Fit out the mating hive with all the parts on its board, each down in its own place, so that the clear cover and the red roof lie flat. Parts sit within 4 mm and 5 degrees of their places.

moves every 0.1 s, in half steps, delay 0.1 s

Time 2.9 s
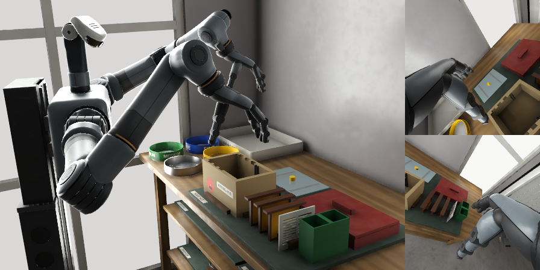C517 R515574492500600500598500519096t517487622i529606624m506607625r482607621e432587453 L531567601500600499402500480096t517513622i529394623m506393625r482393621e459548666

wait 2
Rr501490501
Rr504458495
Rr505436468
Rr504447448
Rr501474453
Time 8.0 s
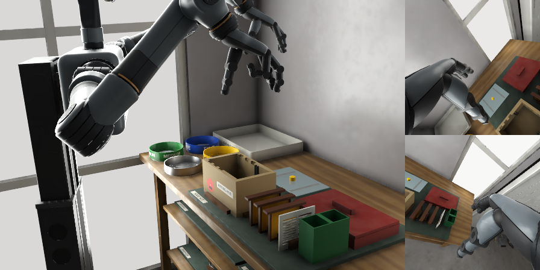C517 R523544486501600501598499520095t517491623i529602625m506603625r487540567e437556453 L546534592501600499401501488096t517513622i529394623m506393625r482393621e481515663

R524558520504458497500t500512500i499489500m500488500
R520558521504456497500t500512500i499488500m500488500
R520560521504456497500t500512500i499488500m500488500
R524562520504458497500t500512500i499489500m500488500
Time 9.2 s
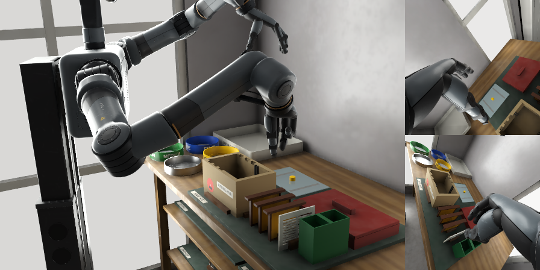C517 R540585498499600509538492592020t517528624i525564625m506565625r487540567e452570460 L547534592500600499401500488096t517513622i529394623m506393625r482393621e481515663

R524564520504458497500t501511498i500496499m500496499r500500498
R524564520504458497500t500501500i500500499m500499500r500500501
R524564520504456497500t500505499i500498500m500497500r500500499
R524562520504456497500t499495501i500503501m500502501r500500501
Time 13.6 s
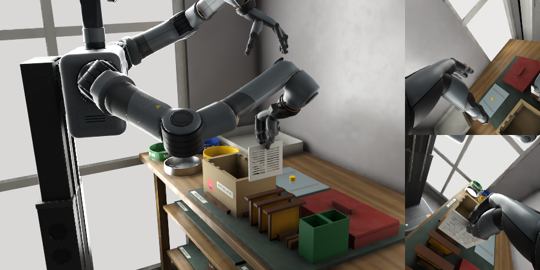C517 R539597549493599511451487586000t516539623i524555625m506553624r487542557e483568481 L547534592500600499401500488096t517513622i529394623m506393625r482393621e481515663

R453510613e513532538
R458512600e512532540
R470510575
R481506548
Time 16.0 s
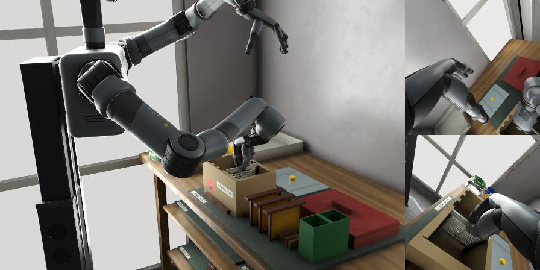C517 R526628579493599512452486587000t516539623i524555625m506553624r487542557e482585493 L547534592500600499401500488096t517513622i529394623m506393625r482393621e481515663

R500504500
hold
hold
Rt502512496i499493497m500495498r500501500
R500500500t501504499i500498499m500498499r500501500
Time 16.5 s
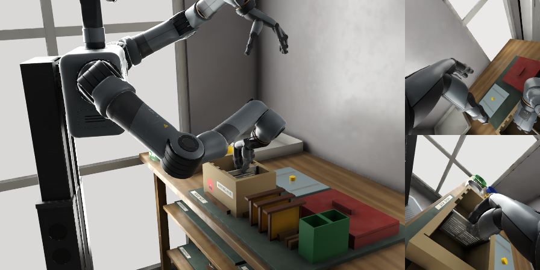C517 R527630579493599512452487587000t516539623i524555625m506553624r487542557e481586493 L547534592500600499401500488096t517513622i529394623m506393625r482393621e481515663

Rt500499500i500501500m500501500r500499500
Rt500499500i500501500m500501500r500499500
R498500500t500498500i500502500m500502500
R498498500t500498500i500502500m500502500
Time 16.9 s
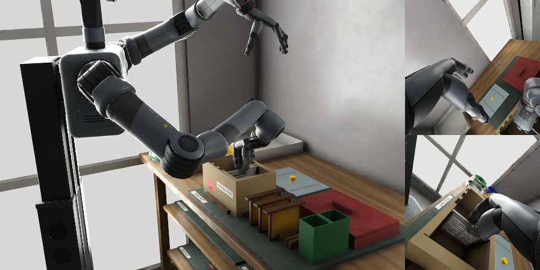C517 R527630579493599512452487587002t517537623i524556625m506555624r487542557e481586493 L547534592500600499401500488096t517513622i529394623m506393625r482393621e481515663

R500482498t500494500i501507500m500507500r500500502
R505464493500504500500t500491500i501510500m500511500r500499505
R517456470500518500500r500499505
R528460446498530500500r500499506
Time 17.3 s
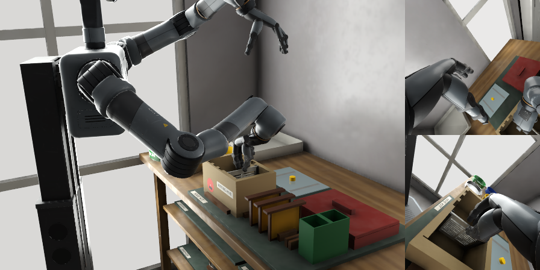C517 R527626579493599512453487587013t516532623i525562625m506561624r487541558e482585492 L547534592500600499401500488096t517513622i529394623m506393625r482393621e481515663

R537470428498540500500r500499505
R541482419498546500500r500500504e466478439
R545490416498548502500r500500503
R545494416498548500500
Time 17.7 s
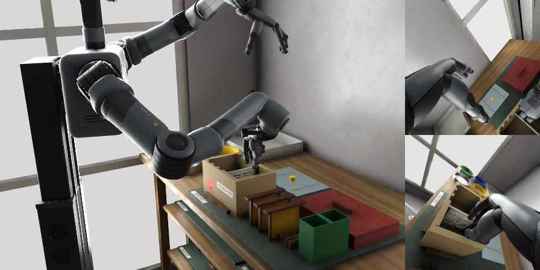C517 R535619565497599512479488597023t516527623i525567625m506567624r487540565e476581481 L547535592500600499401500488096t517513622i529394623m506393625r482393621e481515663

R543498418498548500500
R543502418498548500500
R543504416496548501500
R545506416496548501500
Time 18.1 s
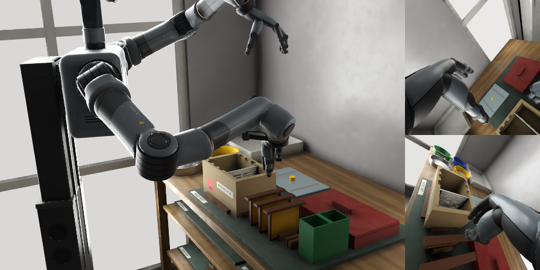C517 R545619546500599512516489598023t516527623i525567625m506567624r487540567e467578471 L547534592500600499401500488096t517513622i529394623m506393625r482393621e481515663

R545506418498548500500
R543508418498548500500
R543510418496548501500
R543512418496548501500
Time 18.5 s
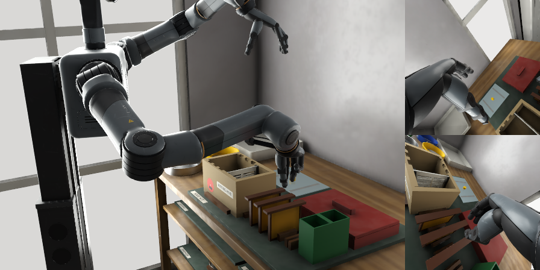C517 R555620528503600509550490586024t516527623i525567625m506567624r487540567e461575466 L547534592500600499401500488096t517513622i529394623m506393625r482393621e481515663

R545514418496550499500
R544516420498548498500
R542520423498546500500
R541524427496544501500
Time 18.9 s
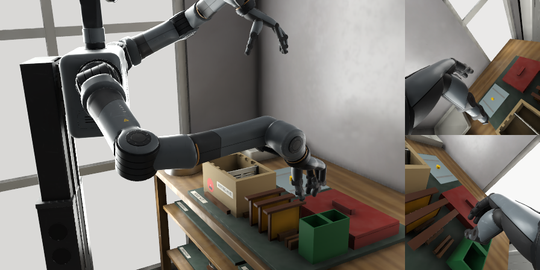C517 R564623510506600506578492562024t516527623i525567625m506567624r487540567e459574464 L547534592500600499401500488096t517513622i529394623m506393625r482393621e481515663

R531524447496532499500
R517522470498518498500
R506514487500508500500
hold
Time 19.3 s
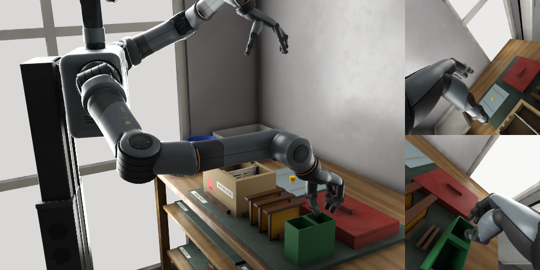C517 R571627498506600503591493542024t516527623i525567625m506567624r487540567e459576466 L547535592500600499401500488096t517513622i529394623m506393625r482393621e481515663

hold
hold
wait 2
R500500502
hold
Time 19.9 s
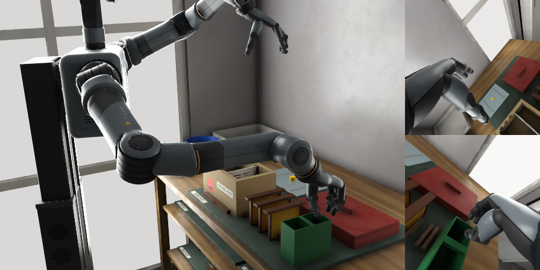C517 R571628497506600503591493541024t516527623i525567625m506567624r487540567e459577466 L547534592500600499401500488096t517513622i529394623m506393625r482393621e481515663

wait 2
R489490498
R477482496
R456490492498502500500e462478473
R443500489
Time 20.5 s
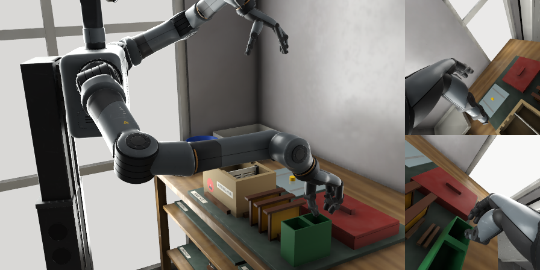C517 R569626497506600503591493541024t516527623i525567625m506567624r487540567e457576464 L548535592500600499401500488096t517513622i529394623m506393625r482393621e481515663

R451508491
R471514495502500500500
R487510498
R498504500
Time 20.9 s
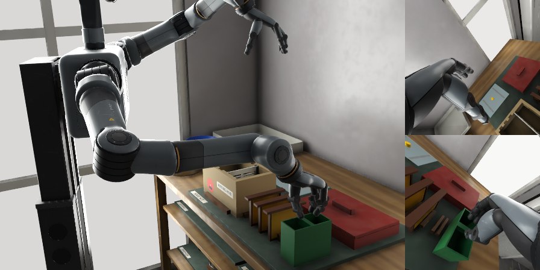C517 R559628495507600503591493540024t516527623i525567625m506567624r487540567e449572459 L547534592500600499401500488096t517513622i529394623m506393625r482393621e481515662

R502500500
hold
R498502500t500502500i500497500m500497500
R500512500t500504500i500495500m500495500
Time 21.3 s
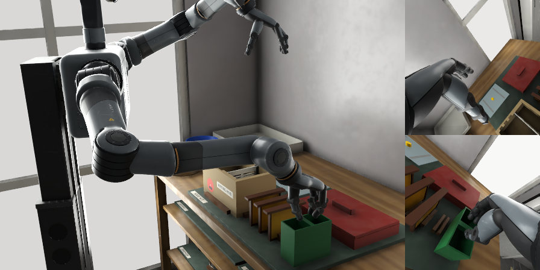C517 R559628495507600503591493540024t516527623i525567625m506567624r487540567e448572459 L548535592500600499401500488096t517513622i529394623m506393625r482393621e481515663

R500524500
R500526500i500495500m500495500
R500522500t500503500i500495500m500495500
R500512500i500495500m500495500
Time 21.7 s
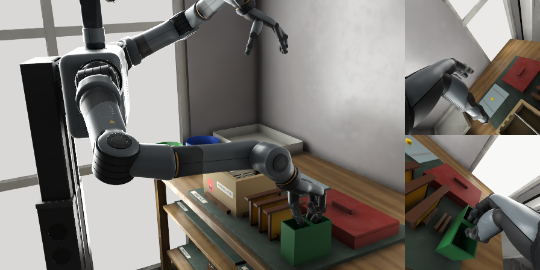C517 R559632495507600503591493540015t517531623i525562625m506562624r487540567e448574460 L547534592500600499401500488096t517513622i529394623m506393625r482393621e481515663

Rt500503501i499495500m500495500
Rt500499501i499494500m500499500
Rt501503499i500498499m500498499
Rt502512496i500495497m500495497r500500498
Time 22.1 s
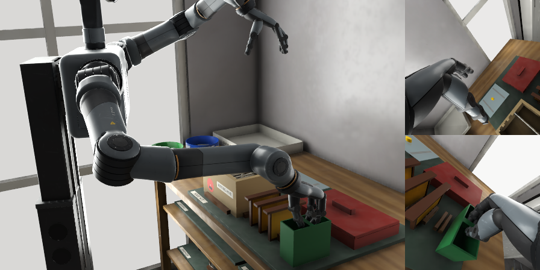C517 R559634495507600503591493540010t516531624i524557625m506558625r487540567e448575461 L547534592500600499401500488096t517513622i529394623m506393625r482393621e481515663

R500498500t503521492i499493496m500492495r500500497
R500484500t502521493i499491497m500491496
R500466502i499490496m500491496r500500497
R496438509i499489496r500500497
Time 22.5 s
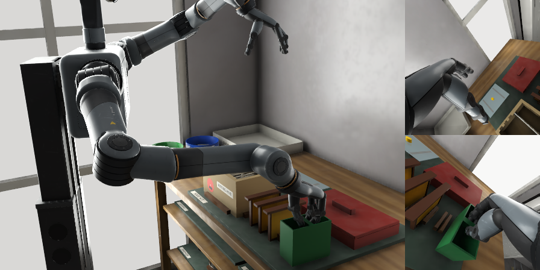C517 R559633495507600503591493540007t517534623i524557624m506557624r487540564e448575460 L548535592500600499401500488096t517513622i529394623m506393625r482393621e481515663

R492414520
R484404544r500500497
R476404568
R468418588
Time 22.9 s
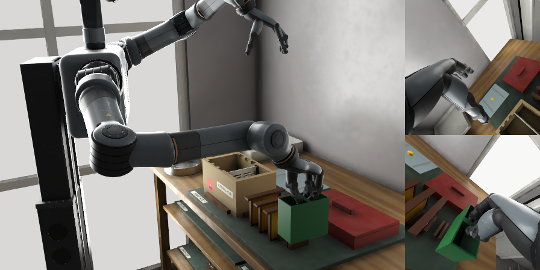C517 R557616500507600503591493540007t517534623i524557624m506557624r487540561e448568458 L547534592500600499401500488096t517513622i529394623m506393625r482393621e481515662

R462434599r500501497
R460452610500498500500
R459466614
R457476616
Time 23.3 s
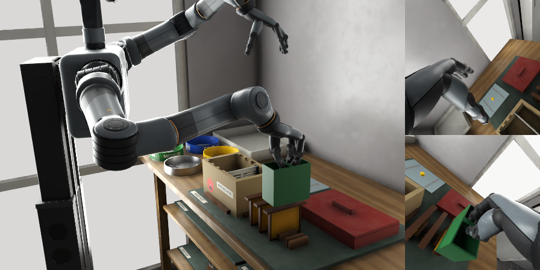C517 R549602521507600502591493540007t517534623i524557624m506557624r487541558e450566458 L547534592500600499401500488096t517513622i529394623m506393625r482393621e481515662

R456484619t502519493r500501499
R456492620
R456498619500498502500
R456504612
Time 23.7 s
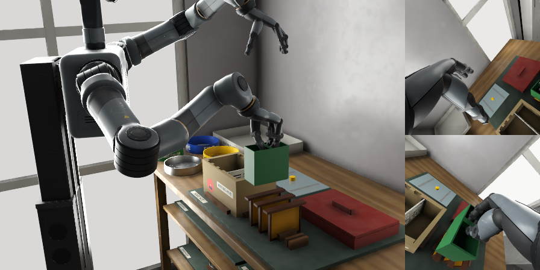C517 R540599547507600502591493540007t517534623i524557624m506557624r487542557e461573465 L547534592500600499401500488096t517513622i529394623m506393625r482393621e481515662

R462508601502498500500
R472510575
R482510546
R490506520
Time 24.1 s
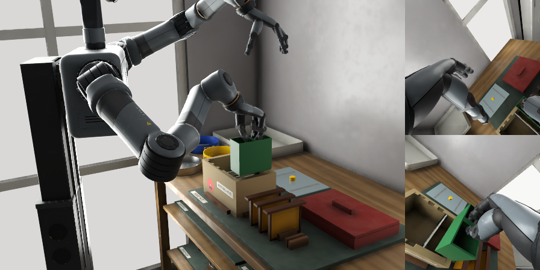C517 R532600568507600503591493541007t517534623i524557624m506557624r486542556e471581476 L547535592500600499401500488096t517513622i529394623m506393625r482393621e481515663

R497502505
hold
hold
hold
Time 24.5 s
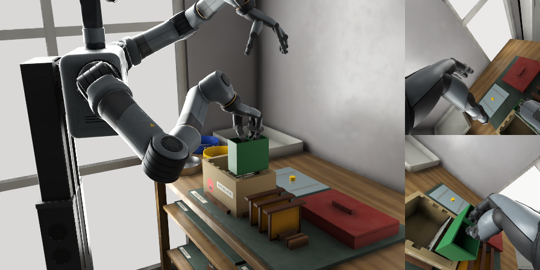C517 R531601571507600503591493541007t517534623i524557624m506557624r486542556e472582478 L547534592500600499401500488096t517513622i529394623m506393625r482393621e481515663

hold
R500502502498496500500
R500506502498494498500
R500508502
